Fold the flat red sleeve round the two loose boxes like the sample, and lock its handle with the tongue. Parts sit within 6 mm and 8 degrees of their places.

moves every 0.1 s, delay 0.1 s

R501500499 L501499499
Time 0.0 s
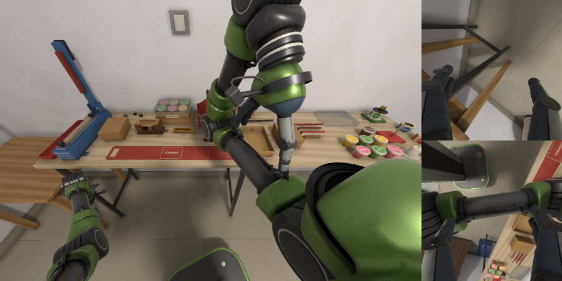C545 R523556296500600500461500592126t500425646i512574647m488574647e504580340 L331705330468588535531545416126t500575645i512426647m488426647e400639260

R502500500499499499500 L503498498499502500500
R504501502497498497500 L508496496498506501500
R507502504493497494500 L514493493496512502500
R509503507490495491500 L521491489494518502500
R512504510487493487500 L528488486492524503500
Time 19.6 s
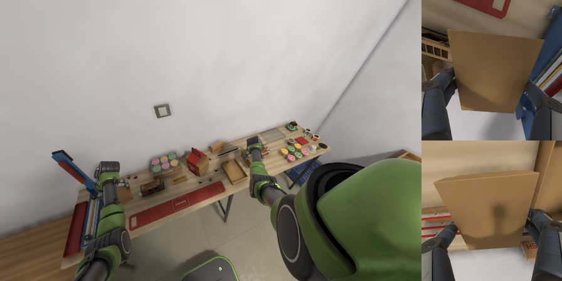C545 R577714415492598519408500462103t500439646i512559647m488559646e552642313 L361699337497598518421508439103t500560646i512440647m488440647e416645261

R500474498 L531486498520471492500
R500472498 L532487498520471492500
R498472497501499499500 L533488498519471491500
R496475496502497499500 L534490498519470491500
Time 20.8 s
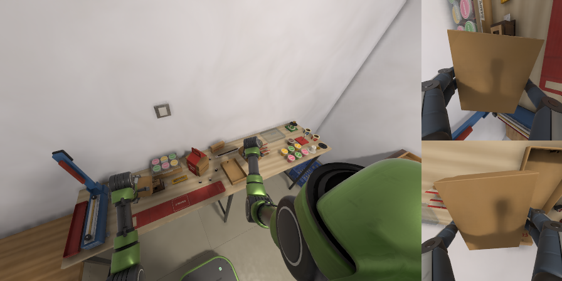C545 R568695407499595532417517447103t500439646i512559647m488559646e547654295 L395690338476576561515565425103t500560646i512440647m488440647e431659239

R481487481509490494500 L536496499506467486500
R481487481509489494500 L536496499505467485500
R481488481509489494500 L537496498502467484500
R481489481510489494500 L537496497500468484500
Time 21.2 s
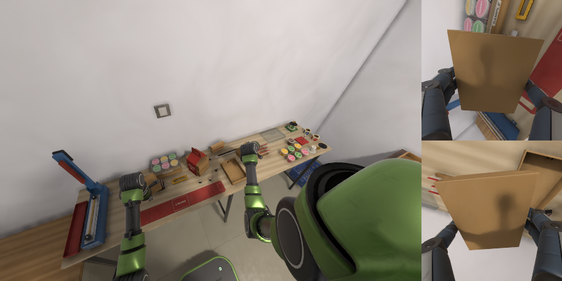C545 R562690401501591542425529440103t500439646i512560647m488559646e544659283 L407689338466576556550565443103t500560646i512440647m488440647e435660236

R481491480510490494500 L538496497498468483500
R481492480510490494500 L537497497497469482500
R482494481510490494500 L537499497495469482500
R482496482510490494500 L536501497493469481500
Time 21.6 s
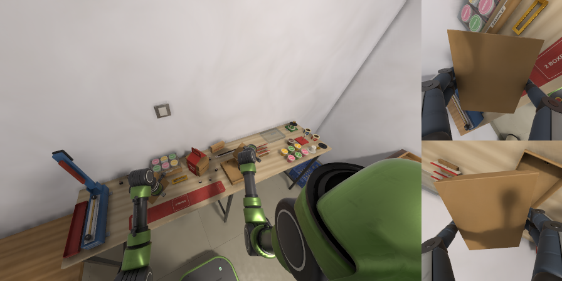C545 R555687395502585553437542435103t500439646i512560647m488559646e542662268 L421689337464585538581549468103t500560646i512440647m488440647e437659240

R484498483510491494500 L536503498492470481500
R486500484509492495500 L535506498491470481500
R487501485508492496500 L533509498490471481500
R488502487508493497500 L532511499489471480500
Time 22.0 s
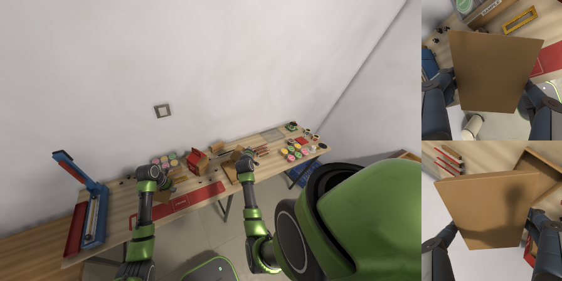C545 R550687390502579562446553434103t500439646i512560647m488559646e542663258 L433691337473595518596528496103t500560646i512440647m488440647e438657245

R489503488507493497500 L531512499489472480500
R491503489506494498500 L530512499489473481500
R492503491504495498500 L527511499490476483500
R493502492503496499500 L523509499491479485500
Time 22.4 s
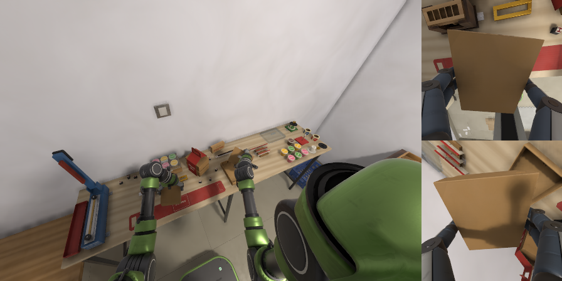C545 R547688387499574567453559434103t500439646i512560647m488559646e543663251 L443695336491600499597509524103t500560646i512440647m488440647e438656248

R494501494503496499500 L517506499493484489500
R496501495 L511504499495489492500
L506502499
hold
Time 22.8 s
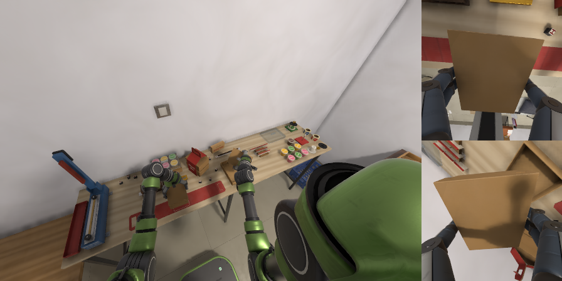C545 R545689385498573569455561434103t500439646i512560647m488559646e543663249 L448697336502600492593501537103t500560646i512440647m488440647e438656249

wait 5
R500499499
hold
hold
R500493498504498497500 L500505499
R500487497507495493500 L500511498
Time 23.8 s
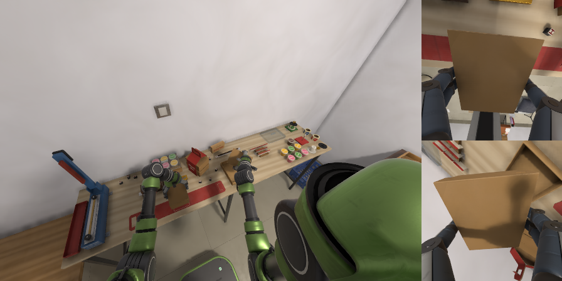C545 R545689385498573569455561434103t500439646i512560647m488559646e543663249 L448697336503600492592500538103t500560646i512440647m488440647e437656249

R498481496511491490500 L500519498
R494477496514488489500 L499525497
R487475496515486490500 L499530498i500506501m500507501
R480475496514484491500 L499533498
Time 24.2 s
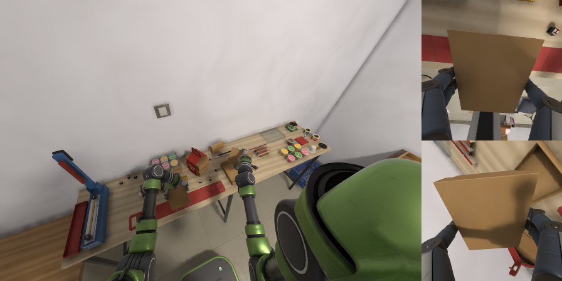C545 R544683385498564577469573439103t500439646i512560647m488559646e543663244 L448704336503600492592501538103t500560646i512440647m488440647e438656248

R474477495513482492500 L499531498501500499500
R470480494512480493500 L500528498
R468482491511479494500 L500522498
R466484489510479494500 L500517498
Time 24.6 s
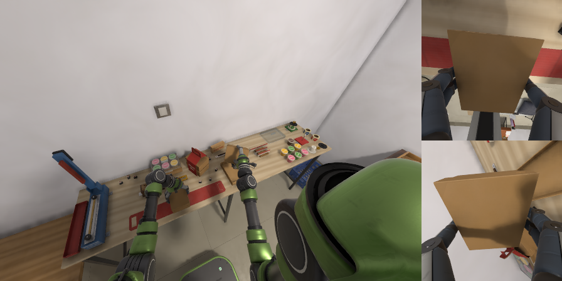C545 R536675384487552584488583446103t500439646i512560647m488559646e543662241 L448714336504600492592500538103t500560646i512440647m488440647e437656247

R465488485508479494500 L500513499
R464493483506478493500 L500511499
R465499480503478491500 L500510499
R467505478501478489500 L500510499
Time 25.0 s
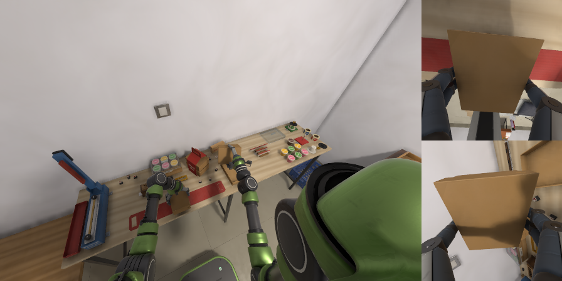C545 R525672380472547584505588452103t500439646i512560647m488559646e543662239 L448718336504600492592499538103t500560646i512440647m488440647e437656247

R470511476498479488500 L500510499
R473516474496481488500 L500510499
R479519475494483489500 L500509499
R484519478494486490500 L500508499t500493501i500505500m500505500
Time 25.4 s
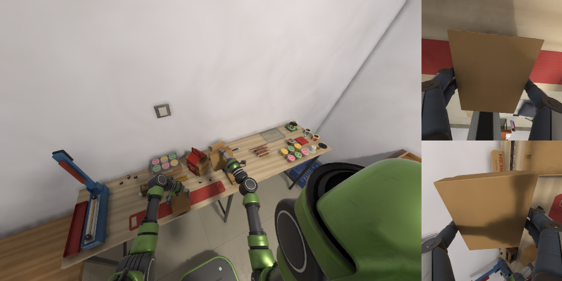C545 R514675373460552575527585455103t500439646i512560647m488559646e543662237 L448722336504600492592499538103t500560646i512440647m488440647e437656248

R491513485495491493500 L500505499t500498500i500502500m500502500
Lt500501500i500499500m500499500
Lt500502500i500498500m500498500
Lt500503500i500497500m500497500
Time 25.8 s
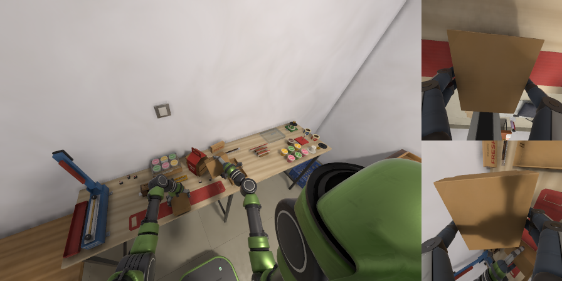C545 R510680367456560567540580455103t500439646i512560647m488559646e543662236 L448724336504600492592499538105t500561645i512439647m488439647e437656248

Lt500504500i500496500m500496500
Lt500508500i500493500m500493500
Lt500507500
hold
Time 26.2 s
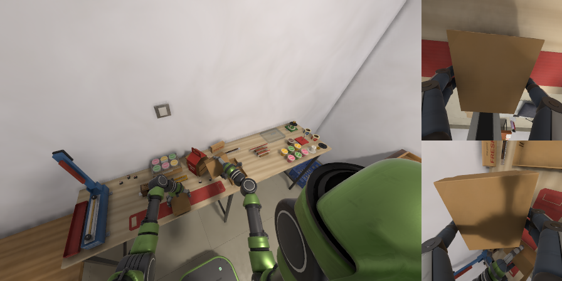C545 R510680367456561566541579455103t500439646i512560647m488559646e543662236 L448724336504600492592499538115t500566645i512434647m488434647e437656248

Li500499500
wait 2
L500489499
L499478498t500496500i500504500m500504500
L494468496t500488500i500512500m500512500
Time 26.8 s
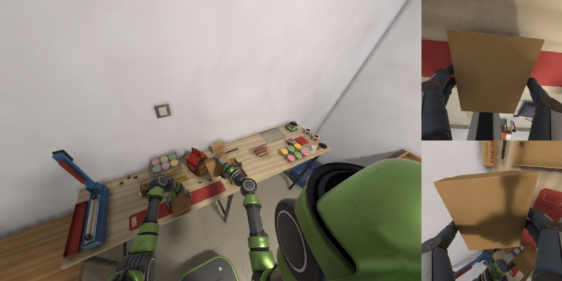C545 R510680367456560566540579455103t500439646i512560647m488559646e543662236 L448724336504600492592499538123t500571645i512430647m488430647e437656248

L487465493501500500500t500488500i500512500m500512500
L471473486502500499500t500488500i500511500m500511500
R499500498 L456484480504499498500t500489500i500511500m500511500
R494500497499496498500 L445493475504499497500t500488500i500512500m500512500
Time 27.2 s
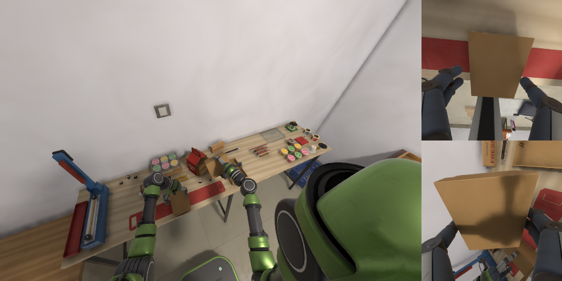C545 R510680367456560566540579455103t500439646i512560647m488559646e542662236 L442713333504600494592498538096t500557646i512444647m488444647e435658243

R486502494498492496500 L440498473505499497500t500488500i500511500m500511500
R477504489497486492500 L440499472505500497500t500489500i500512500m500512500
R470508485495482489500 L440501472505500497500t500488500i500512500m500512500
R464510480493477486500 L441503470505500497500t500498500i500502500m500502500
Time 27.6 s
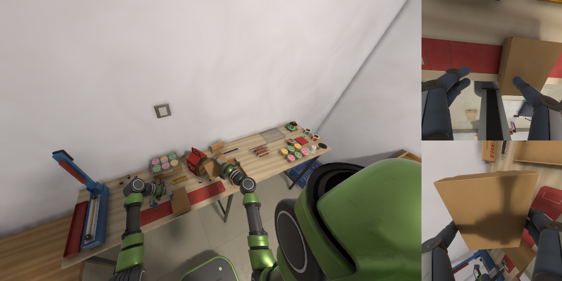C545 R507681366454563562547577456103t500439646i512560647m488559646e543662237 L426712327508600499592493539071t500544646i512456647m488456647e432659238

R459511477491474484500 L442506469504500496500t500495500i500503500m500503500
R456511476490472482500 L443509467504500495500i500503500m500503500
R455511475489472480500 L445512466504500494500t500495500i500505500m500505500
R455510475488472480500 L449514466504500493500i500505500m500505500
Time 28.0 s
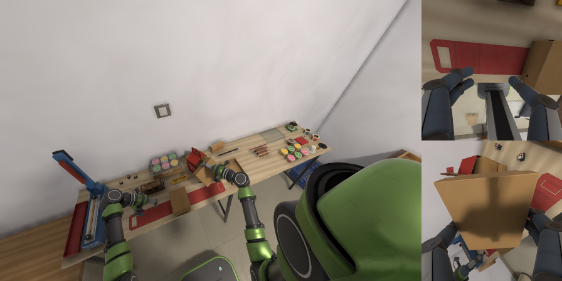C545 R493685359451576543570563467103t500439646i512560647m488559646e544663244 L406714317513599505591486538059t500538646i512462647m488462647e428660234

R454509476488472479500 L454514468503500493500t500496499
R454509477488472480500 L464512474502500495500t500499500
R453509477488473480500 L474508481501500496500
R453511478488473480500 L486505489
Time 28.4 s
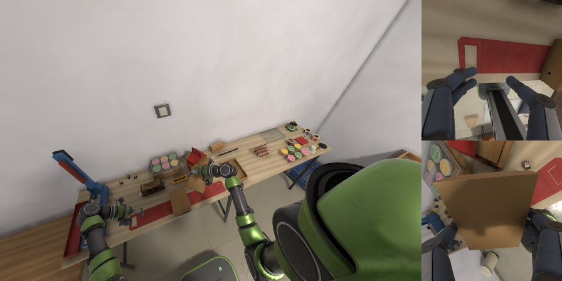C545 R478689351462591517590541485103t500439646i512560647m488559646e542663258 L391718307521597509590477538050t500534645i512466647m488466647e422659232

R453512478488473479500
R454513479488473480500 L499500498
R455513479488474480500
R459512480489476483500
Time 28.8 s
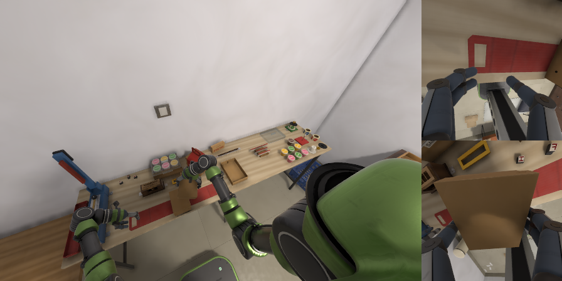C545 R463694343483598495598518511103t500439646i512560647m488559646e532661274 L387720304523597509589475538051t500535646i512467647m488467647e420659232

R464509482491479485500
R473505485494484489500
R482502489496489493500
R491500493 L501499499
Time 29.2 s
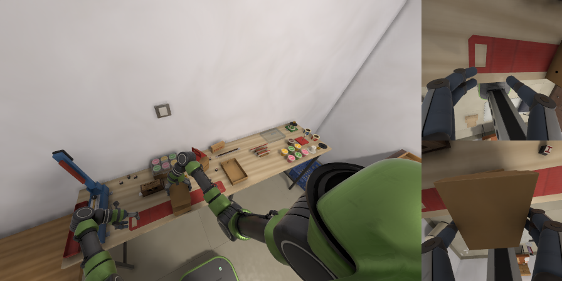C545 R451697337504598482594502534103t500439646i512560647m488559646e519655285 L387720304523597509589476538051t500535646i512467647m488467647e421659232

hold
hold
R501500499500500500500
hold
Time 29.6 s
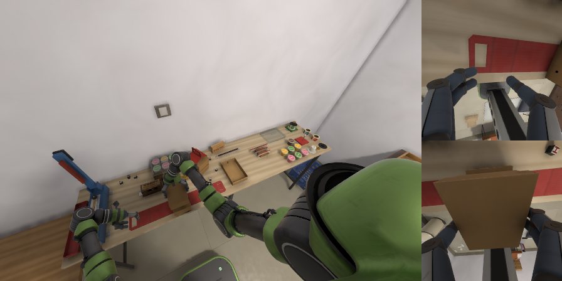C545 R448698335508598481592500539103t500439646i512560647m488559646e516653287 L387720304523597509589476538051t500535646i512467647m488467647e420659232

hold
hold
hold
R502500500 L502499500
hold
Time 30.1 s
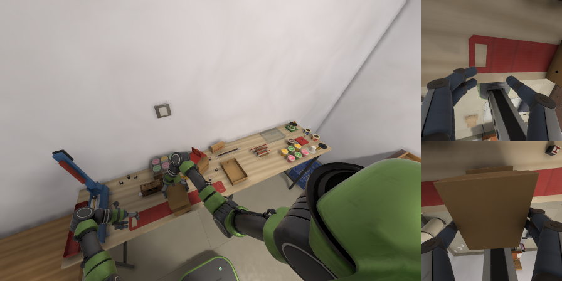C545 R448698335508598481592500539103t500439646i512560647m488559646e516653287 L387720304523597509589476538051t500535646i512467647m488467647e420659232

hold
R502499500
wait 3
R501508500
R502515500500499500500
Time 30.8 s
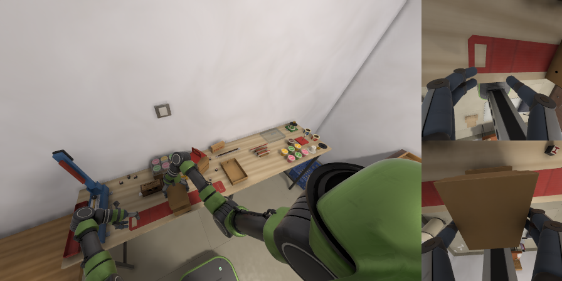C545 R449698336508598481592500539103t500439646i512560647m488559646e516653287 L387720304523597509589476538051t500535646i512467647m488467647e420659232

R502520501
R502519500
R501517500
R501515499t500507501i500496500m500493501
